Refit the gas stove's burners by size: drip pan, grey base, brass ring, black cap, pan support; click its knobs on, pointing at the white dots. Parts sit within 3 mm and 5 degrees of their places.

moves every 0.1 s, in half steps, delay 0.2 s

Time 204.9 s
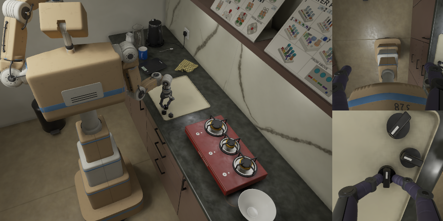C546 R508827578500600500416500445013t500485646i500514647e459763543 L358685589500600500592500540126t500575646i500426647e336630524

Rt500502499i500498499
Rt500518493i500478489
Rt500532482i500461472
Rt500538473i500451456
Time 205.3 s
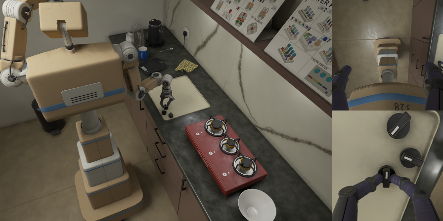C546 R508826578500600500416500445010t500485646i500511647e459763543 L358685589500600500592500540126t500575646i500426647e336630524

Rt500536474
hold
Rt500535476i500450456
hold
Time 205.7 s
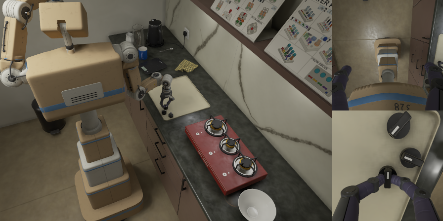C546 R508827578500600500416500445005t500490644i500511646e459763543 L358685589500600500592500540126t500575646i500426647e336630524

hold
R500490500500496500500
R501484503499492497500
R505476509498484495500
R507472512498478495500
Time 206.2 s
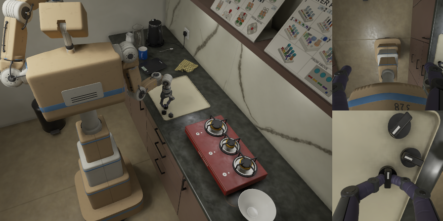C546 R508825578501600500418500443005t500490644i500511646e461763541 L358685589500600500592500540126t500575646i500426647e336630524

R510468516496472494500
R511466519497466492500
R513468520497466492500
R513468520495466491500
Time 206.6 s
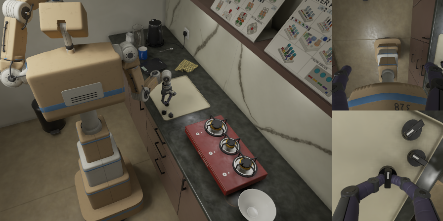C546 R510819582506600498432503427005t500490644i500511646e468762537 L358685589500600500592500540126t500575646i500426647e336630524

R514468518496466489500
R514470516498466490500
R514470516498466490500
R514470516496466489500
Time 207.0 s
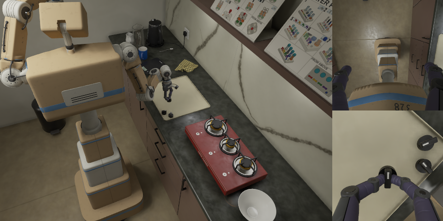C546 R514813587514599497453504412004t500490644i500511646e475760535 L358685589500600500592500540126t500575646i500426647e336630524

R517468515499466488500
R518470513499468488500
R520470514498468490500
R521470512498466490500
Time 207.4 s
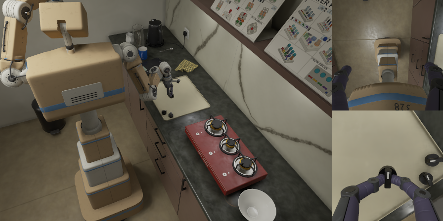C546 R518807591523597500478505403004t500490644i500511646e479758534 L358685589500600500592500540126t500575646i500426647e336630524

R522470510498466490500
R523470507499468488500
R526470506499466488500
R526470506498466490500
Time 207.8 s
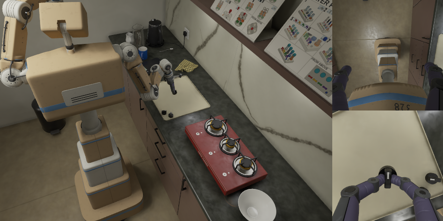C546 R523801594530595505504504400004t500490644i500511646e481757534 L358685589500600500592500540126t500575646i500426647e336630524

R526468506500466491500
R529466505502466492500
R530468503502466492500
R528470502502468492500
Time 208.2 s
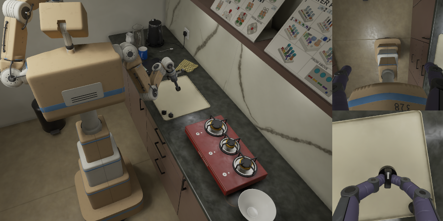C546 R530795596534593513529503404004t500490644i500511646e478759536 L358685589500600500592500540126t500575646i500426647e336630524

R524474501501474494500
R519478498500480496500
R512484497502484496500
R508488497501490498500
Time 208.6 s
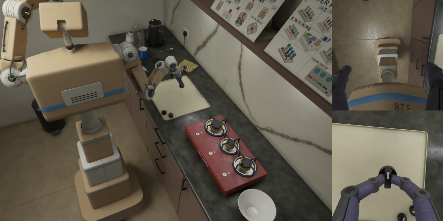C546 R535790597534592521548502412004t500490644i500511646e474760541 L358685589500600500592500540126t500575646i500426647e336630524

hold
hold
hold
B499500499
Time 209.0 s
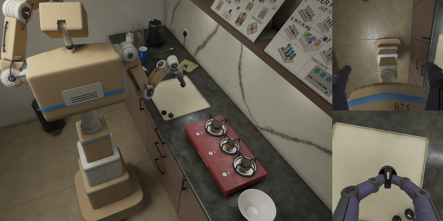C546 R536789597534592522552502415004t500490644i500511646e473760543 L358685589500600500592500540126t500575646i500426647e336630524

B495500492
B486501480
B475502465
B466503452
Rt500534477i500450455 B459504441
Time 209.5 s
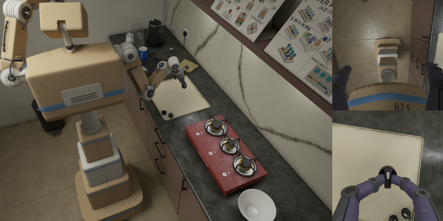C546 R541789587535592520549501413004t500490644i500511646e477760532 L362685588500600499593500536126t500575646i500426647e339630521

B454505433
B451505430
R496496503 B450505429
B452505430
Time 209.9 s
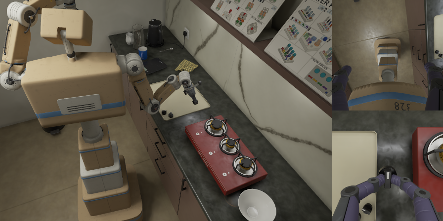C546 R558789539538592514532502405005t500489644i500511646e485760496 L383685571500600500598500518126t500575646i500426647e348630512

B456505436
B461504444
B470503457
B480502471
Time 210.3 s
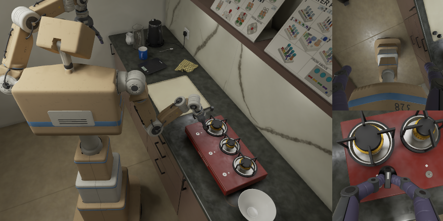C546 R566789485540592506512502401005t500489644i500511646e486760459 L401685552500600500600500498126t500575646i500426647e355630502

B490501486
hold
hold
hold
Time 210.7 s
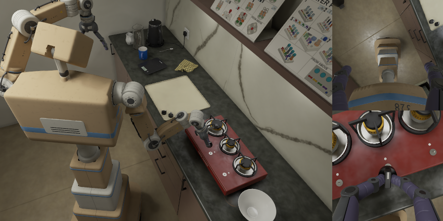C546 R566789465540591504505502400005t500489644i500511646e485760449 L406685544500600500600500491126t500575646i500426647e356630499

hold
hold
hold
hold
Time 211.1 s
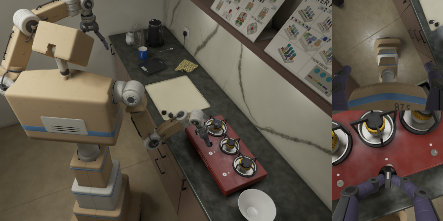C546 R566789466540592503505501400005t500489644i500511646e485760449 L406685545500600500600500491126t500575646i500426647e356630498

hold
hold
R499500497499498502500
R502504496500494504500
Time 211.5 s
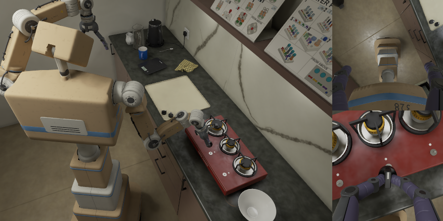C546 R566789466540591503505502400005t500489644i500511646e485760449 L406685545500600500600500491126t500575646i500426647e356630498

R505508498500490509500
R508516497497486514500
R512522497496482518500
R515526496496480522500
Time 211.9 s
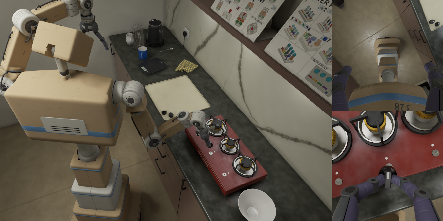C546 R567791466535593505510501401005t500489644i500511646e488760453 L406685545500600500600500491126t500575646i500426647e356630498

R515526496495478524500
R515526496493478523500
R514524498492478521500
R512522497493482519500
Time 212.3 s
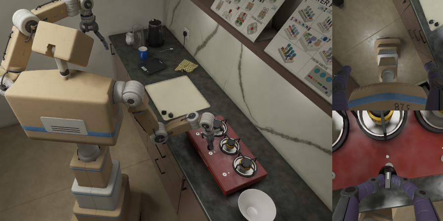C546 R571798466518598505526501403005t500489644i500511646e498756458 L406685545500600500600500491126t500575646i500426647e356630498

R510518498494486517500
R507512499494488513500
R503506499497492507500
R501500498498496504500
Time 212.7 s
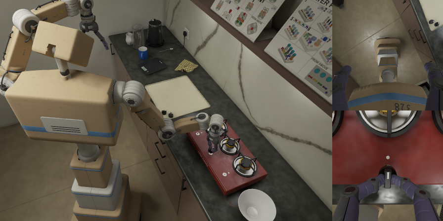C546 R574803465503600501538500407005t500489644i500511646e506751460 L406685545500600500600500491126t500575646i500426647e356630498

R499498497i500450454
hold
hold
hold
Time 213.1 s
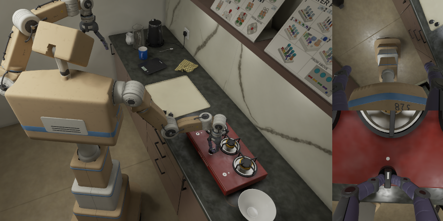C546 R574804465500600500541500409004t500489644i500510646e508750460 L406685545500600500600500491126t500575646i500426647e356630498

R496504498498500499500
R494510499496500498500
R496514500
R496516498
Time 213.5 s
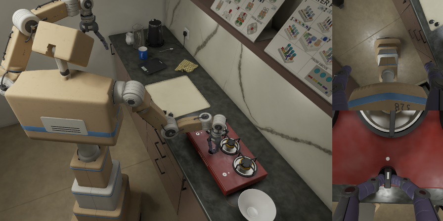C546 R574806466500600498541499409004t500489644i500510646e507750460 L406685545500600500600500491126t500575646i500426647e356630498

R496518498
R496518498
R496520498
R496526498t500535475i500451458
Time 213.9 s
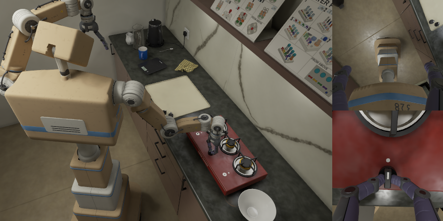C546 R574808466501600498540498409004t500489644i500510645e507750461 L406685545500600500600500491126t500575646i500426647e356630498

hold
R499526497
hold
hold
R497516496
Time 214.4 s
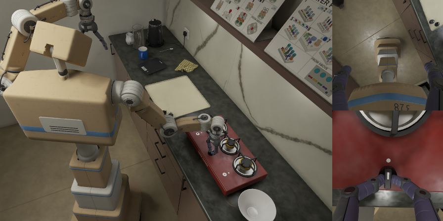C546 R574809466501600498541498409004t500490644i500511645e507750462 L405685545500600500600500491126t500575646i500426647e356630499

R497510496
R497502496500500500500
R497496496
hold
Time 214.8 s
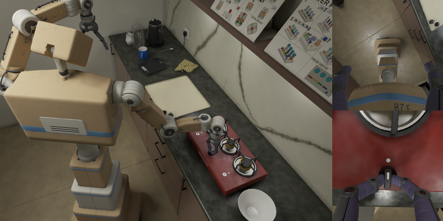C546 R574809466501600498541498409004t500489644i500510645e507751461 L406685545500600500600500491126t500575646i500426647e356631499

hold
hold
hold
R498492499
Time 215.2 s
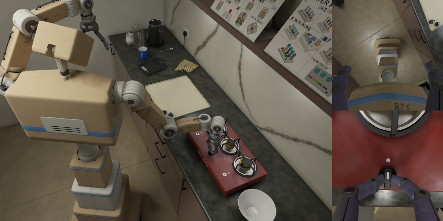C546 R574809466501600498541498409004t500489644i500510645e506751461 L406685545500600500600500491126t500575646i500426647e356630498

hold
R499490497
hold
hold
R496494498
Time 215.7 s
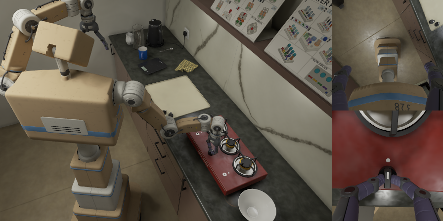C546 R574809466501600498541498409004t500489644i500510645e506751461 L406685545500600500600500491126t500575646i500426647e356630498

R496498498t500528483i500459471
Rt500510496i500484493
Rt500499500i500501500
Rt500497500i500503500
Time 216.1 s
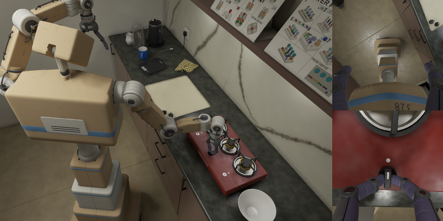C546 R574809466501600498541498409005t500489644i500511646e506751461 L406685545500600500600500491126t500575646i500426647e356630498

Rt500495500i500504500
hold
Rt500497500i500503500
hold
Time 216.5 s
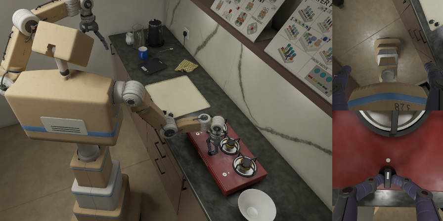C546 R574809466501600498541498409013t500485644i500514646e506751461 L406685545500600500600500491126t500575646i500426647e356630498

Rt500498500i500503500
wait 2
Rt500498501i500502501
Rt500501500
R499496497
R498486499t500502500
R496474503501498498500
R491456514500494496500t500499501i500502501
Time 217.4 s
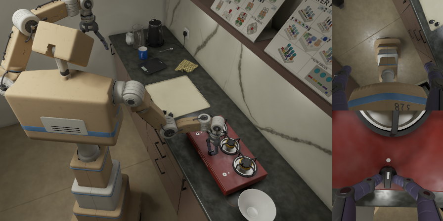C546 R574808466501600498541498409016t500484644i500516646e506751461 L406685545500600500600500491126t500575646i500426647e356630498

R484446528502492492500t500498501i500501500
R476454550504486487500t500497501i500501500
R470468572505478480500i500501500
R464484583506474478500
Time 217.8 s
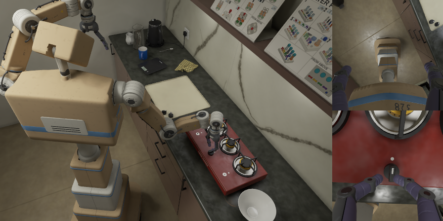C546 R572799471506600499545496411019t500483645i500518647e503753459 L406685545500600500600500491126t500575646i500426647e356630498

R462498588509472478500
R460510587511472481500
R457516588511472483500t500499500
R455516589510470485500
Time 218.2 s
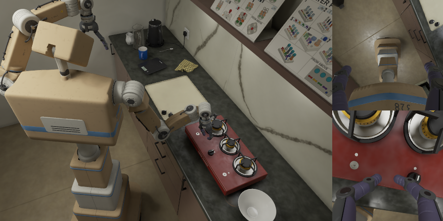C546 R565798489522597507561492421021t500481646i500519646e491759463 L406685545500600500600500491126t500575646i500426647e356630498

R454516586511470487500
R448516588511470492500
R446516583507472495500
R444516584505472498500
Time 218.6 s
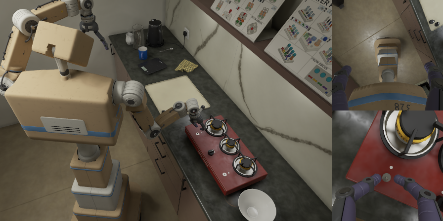C546 R556802510529594519576490436022t500480646i500519646e479761470 L406685545500600500600500491126t500575646i500426647e356630498

R442516583504472502500
R438516581500472504500
R438516577497474505500
R434516577496474509500
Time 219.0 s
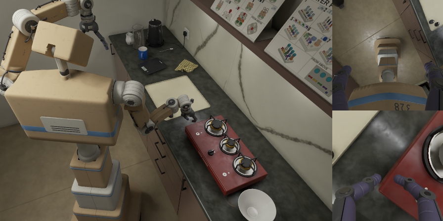C546 R543806529524593527588491453022t500480646i500519646e474761475 L406685545500600500600500491126t500575646i500426647e356630498

R433516574493474510500
R435516571493476510500
R438516568490476511500
R446516556491480509500
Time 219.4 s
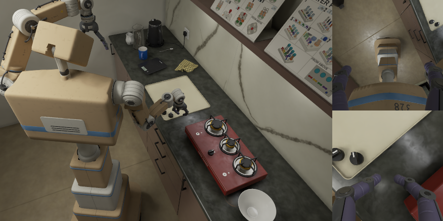C546 R529811546513596526596495471022t500480646i500519646e475758483 L406685545500600500600500491126t500575646i500426647e356630498

R458516542493486505500
R470514525496490505500
R483508512
R492502503
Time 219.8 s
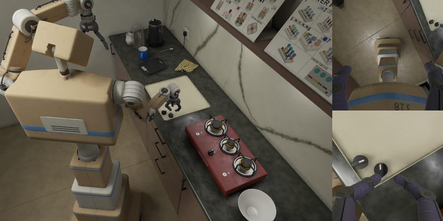C546 R519816557504598521599499484022t500480646i500519646e476755491 L406685545500600500600500491126t500575646i500426647e356630498

hold
hold
hold
R495506496500496500500
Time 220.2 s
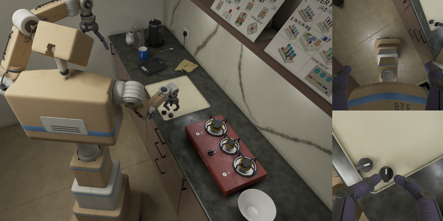C546 R517817558503598521599500486022t500480646i500519646e476754492 L406685545500600500600500491126t500575646i500426647e356630498

R494518495500494500500
R494532495500496500500
R495540496500498500500
R497532496500498500500
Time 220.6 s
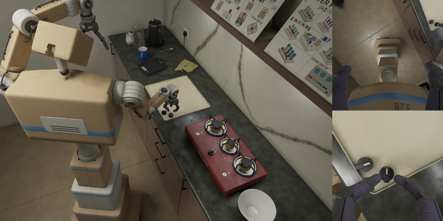C546 R517820558502598520599500488022t500480646i500519646e475754492 L406685545500600500600500491126t500575646i500426647e356630498

R496518498
R499506497
hold
hold
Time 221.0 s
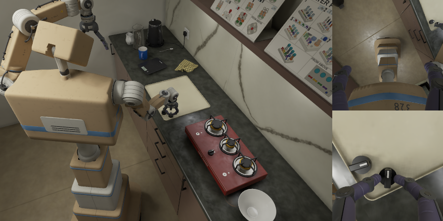C546 R517827558502598520599500489022t500480646i500519646e475754493 L406685545500600500600500491126t500575646i500426647e356630498

Rt500504500i500495500
hold
Rt500504500i500495500
Rt500507498i500489496
Rt500522489i500468482
Rt500535478i500452463
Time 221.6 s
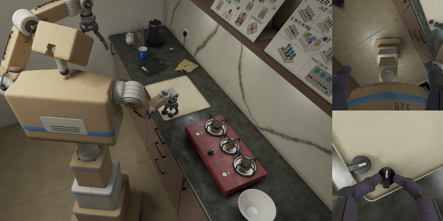C546 R517827558502598520599500489018t500482646i500517647e475754493 L406685545500600500600500491126t500575646i500426647e356630498

Rt500539474i500448457
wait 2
Rt500535477i500451462
Rt500522489i500467481
Rt500504498i500492496
Rt500497500i500503499
hold
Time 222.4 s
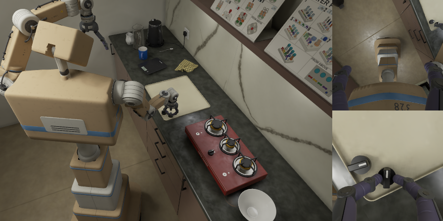C546 R517827558502598520599500489018t500482646i500517647e475754493 L406685545500600500600500491126t500575646i500426647e356630498

Rt500497500i500504500
hold
Rt500499500i500501500
hold
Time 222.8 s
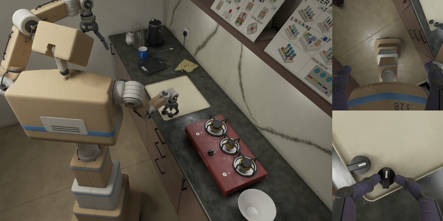C546 R517827558502598520599500489025t500479646i500520646e476754493 L406685545500600500600500491126t500575646i500426647e356630498

Rt500501500
hold
R496490498
R496480498
R499470497t500502499i500496499
R499458497t500509497i500487496
R499456497t500504499i500494498
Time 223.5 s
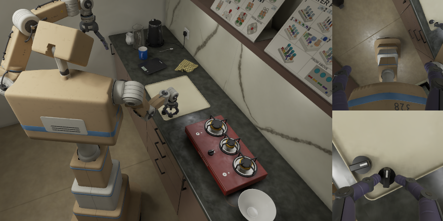C546 R517824558502598520599500489024t500480646i500520646e475754492 L406685545500600500600500491126t500575646i500426647e356630498

R499466497t500510497i500486495
R496480498t500495502i500507503
R496490498
hold
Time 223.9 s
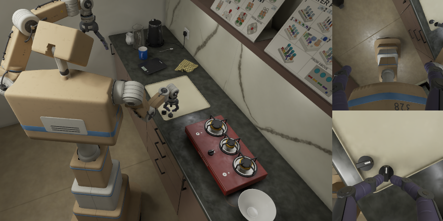C546 R517817558502598521599500489005t500488643i500509643e475755491 L406685545500600500600500491126t500575646i500426647e356630498

hold
hold
R496506498500502500500
R496518498
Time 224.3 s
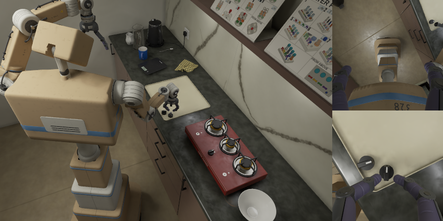C546 R517817558502598520599500489021t500481646i500519647e475755491 L406685545500600500600500491126t500575646i500426647e356630498

R495530497503502499500
R495538497
R496532498
R498518499
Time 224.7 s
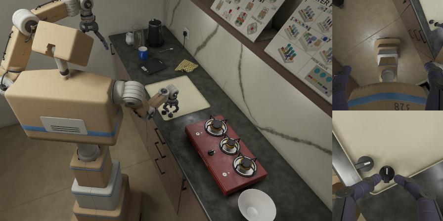C546 R516823558502598521599500488022t500481646i500519647e474755492 L406685545500600500600500491126t500575646i500426647e356630498

R499506497
hold
R496496498
Rt500504500i500495500
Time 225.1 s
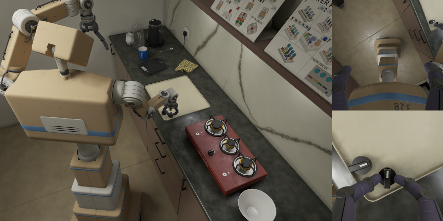C546 R516827558503598521599500488022t500481646i500519647e475754492 L406685545500600500600500491126t500575646i500426647e356630498

hold
Rt500504500i500494500
Rt500507497i500488495
Rt500522489i500467481
Rt500535478i500451463
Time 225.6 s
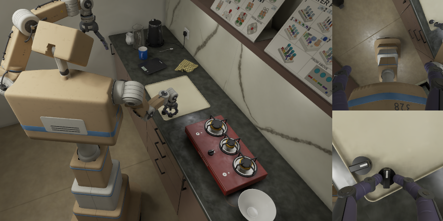C546 R516827558503598521599500488018t500482646i500517647e475754492 L406685545500600500600500491126t500575646i500426647e356630498

Rt500539474i500448456
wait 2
Rt500536477i500451461
Rt500522489i500467481
Rt500504498i500492496
Rt500497500i500503499
Rt500497500
Rt500497501i500504500
Rt500498500
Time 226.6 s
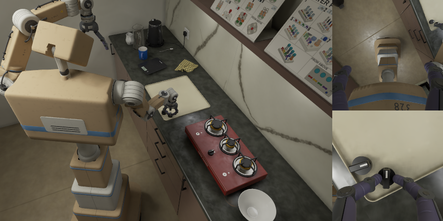C546 R516827558503598521599500488019t500481646i500517646e475754492 L406685545500600500600500491126t500575646i500426647e356630498

Ri500501500
Rt500501500
Rt500501500
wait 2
R497486496
R497474496
R496462498t500505498i500494498
